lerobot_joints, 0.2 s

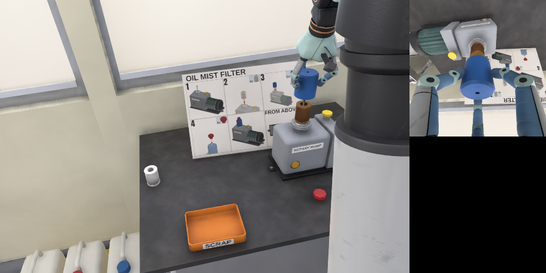R joints 14 7 88 4 55 -62, 525 -120 1056, 31 -7 -95, 65 75 16, 56, tips 0 -36 147, 31 18 146, -31 18 146. Torso joints 164. Base. Camera -129 333 1408, 80 -18 -57, -28 -96 -8
{"j1.pos": 13.8, "j2.pos": 7.2, "j3.pos": 88.1, "j4.pos": 3.6, "j5.pos": 55.1, "j6.pos": -62.4, "grip.pos": 39, "thumb_x.pos": 0.0, "thumb_y.pos": -35.8, "thumb_z.pos": 146.5, "index_x.pos": 30.9, "index_y.pos": 17.7, "index_z.pos": 146.3, "middle_x.pos": -31.0, "middle_y.pos": 18.4, "middle_z.pos": 145.9, "t1.pos": 163.5, "forward.pos": 0.0, "left.pos": 0.0, "turn_left.pos": 0.0}

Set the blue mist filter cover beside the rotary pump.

{"j1.pos": 13.4, "j2.pos": 6.2, "j3.pos": 88.0, "j4.pos": 3.5, "j5.pos": 56.2, "j6.pos": -62.4, "grip.pos": 29, "thumb_x.pos": 0.0, "thumb_y.pos": -24.3, "thumb_z.pos": 143.5, "index_x.pos": 17.4, "index_y.pos": 9.9, "index_z.pos": 141.7, "middle_x.pos": -18.3, "middle_y.pos": 10.9, "middle_z.pos": 142.4, "t1.pos": 163.6, "forward.pos": 0.0, "left.pos": 0.2, "turn_left.pos": 0.0}
